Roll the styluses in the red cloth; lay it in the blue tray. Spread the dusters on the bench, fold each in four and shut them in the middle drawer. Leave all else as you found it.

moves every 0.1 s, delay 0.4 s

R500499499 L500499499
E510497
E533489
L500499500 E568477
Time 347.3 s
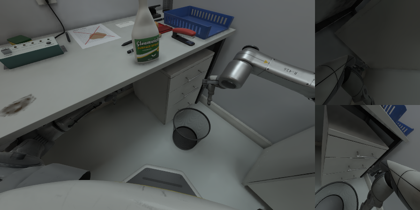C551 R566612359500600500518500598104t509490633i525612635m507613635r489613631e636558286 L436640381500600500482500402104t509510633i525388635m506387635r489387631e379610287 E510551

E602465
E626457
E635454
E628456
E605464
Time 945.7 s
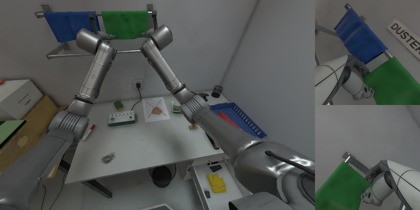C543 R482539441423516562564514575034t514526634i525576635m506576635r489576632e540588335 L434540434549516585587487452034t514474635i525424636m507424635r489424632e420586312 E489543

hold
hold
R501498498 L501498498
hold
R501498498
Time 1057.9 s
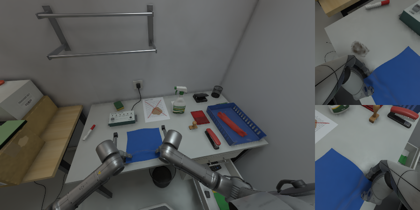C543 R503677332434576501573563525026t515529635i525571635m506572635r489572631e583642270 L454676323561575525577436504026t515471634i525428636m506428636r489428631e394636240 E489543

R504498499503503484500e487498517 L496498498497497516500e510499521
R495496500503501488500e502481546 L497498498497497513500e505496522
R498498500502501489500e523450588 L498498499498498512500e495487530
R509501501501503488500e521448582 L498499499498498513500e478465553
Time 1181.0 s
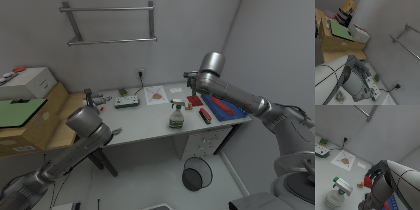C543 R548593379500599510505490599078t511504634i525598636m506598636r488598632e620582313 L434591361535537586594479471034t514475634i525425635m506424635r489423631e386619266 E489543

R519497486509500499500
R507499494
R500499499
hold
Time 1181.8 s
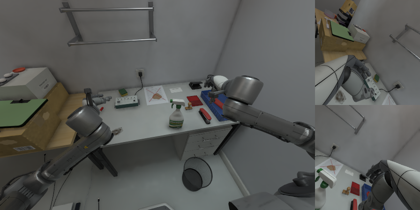C543 R566589369502593538504462593079t511503634i525598636m506599636r488599632e637585287 L433591362534537586594479471034t514475634i525425635m506424635r489423631e386619267 E489543

hold
hold
hold
hold
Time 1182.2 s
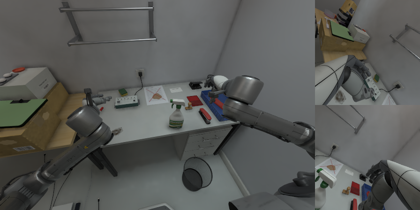C543 R566589369502593537504463593079t511503634i525598636m506599636r488599632e637585287 L433591362534537586594479471034t514475634i525425635m506424635r489423631e386619267 E489543

hold
hold
hold
hold
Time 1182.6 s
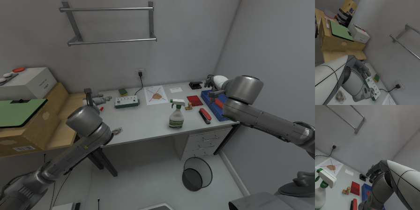C543 R566589369502593537504463593079t511503634i525598636m506599636r488599632e637585287 L433591362534537586594479471034t514475634i525425635m506424635r489423631e386619267 E489543

hold
hold
hold
hold
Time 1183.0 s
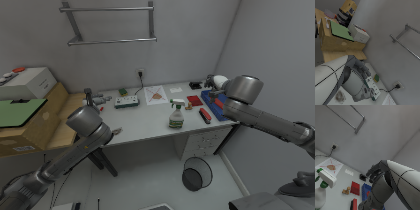C543 R566589369502593537504463593079t511503634i525598636m506599636r488599632e637585287 L433591362534537586594479471034t514475634i525425635m506424635r489423631e386619267 E489543

done
